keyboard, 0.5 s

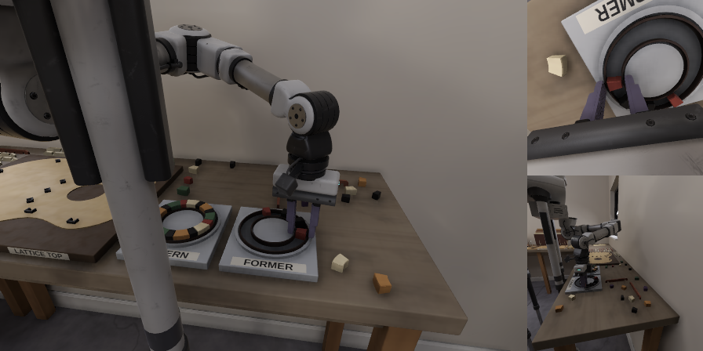R 81 321 433, 1 100 0, -96 1 29, 30. Base. Camera 1220, 1 44 90, 100 -2 0

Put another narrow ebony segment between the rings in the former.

> d42 r28 w52
